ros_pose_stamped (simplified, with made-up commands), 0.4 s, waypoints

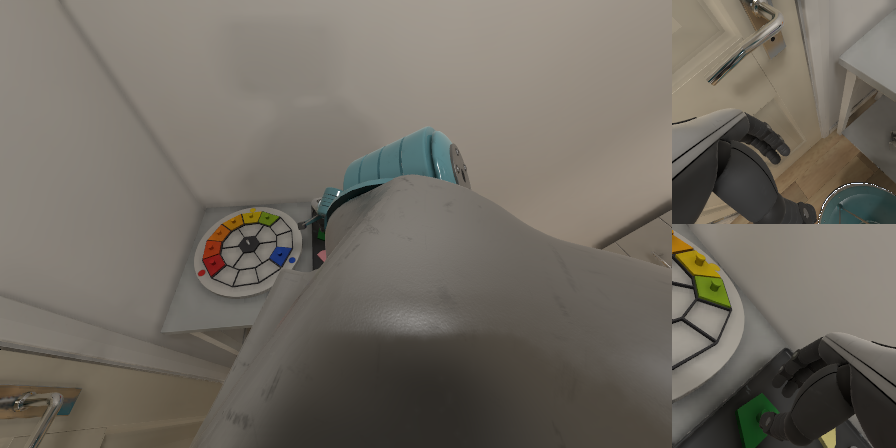R 242 -504 82, 1 0 -100, 55 -84 0, 28, tips 15 25 124, 23 69 125, 6 68 125. L 312 109 172, -37 -30 -88, -87 -22 44, 60, tips 15 -9 124, 21 -84 125, 4 -84 125. Base. Head -73 52. Camera 57 -72 672, 18 -59 -78, -96 -29 0
right_pose: {position: {x: 0.2415, y: -0.5039, z: 0.0819}, orientation: {x: -0.958, y: -0.287, z: -0.004, w: 0.001}}
right_gripper: {position: 0.0284}
right_thumb: {thumb_x: 0.0152, thumb_y: 0.0251, thumb_z: 0.1238}
right_index: {index_x: 0.0234, index_y: 0.0688, index_z: 0.1253}
right_middle: {middle_x: 0.0059, middle_y: 0.0681, middle_z: 0.1250}
left_pose: {position: {x: 0.3116, y: 0.1086, z: 0.1719}, orientation: {x: 0.778, y: -0.578, z: -0.061, w: 0.238}}
left_gripper: {position: 0.0597}
left_thumb: {thumb_x: 0.0150, thumb_y: -0.0093, thumb_z: 0.1242}
left_index: {index_x: 0.0211, index_y: -0.0838, index_z: 0.1254}
left_middle: {middle_x: 0.0042, middle_y: -0.0841, middle_z: 0.1250}
base: {forward: 0.0000, left: 0.0000, turn_left: 0.000}
head: {pan: -1.275, tilt: 0.902}

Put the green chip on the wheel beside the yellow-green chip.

right_pose: {position: {x: 0.2310, y: -0.5169, z: 0.0628}, orientation: {x: -0.960, y: -0.281, z: -0.001, w: 0.000}}
right_gripper: {position: 0.0285}
right_thumb: {thumb_x: 0.0152, thumb_y: 0.0246, thumb_z: 0.1239}
right_middle: {middle_x: 0.0059, middle_y: 0.0682, middle_z: 0.1249}
left_pose: {position: {x: 0.3119, y: 0.1084, z: 0.1716}, orientation: {x: 0.778, y: -0.578, z: -0.063, w: 0.237}}
left_gripper: {position: 0.0600}
left_thumb: {thumb_x: 0.0149, thumb_y: -0.0091, thumb_z: 0.1240}
left_index: {index_x: 0.0211, index_y: -0.0841, index_z: 0.1254}
left_middle: {middle_x: 0.0042, middle_y: -0.0841, middle_z: 0.1249}
base: {forward: 0.0000, left: 0.0000, turn_left: 0.001}
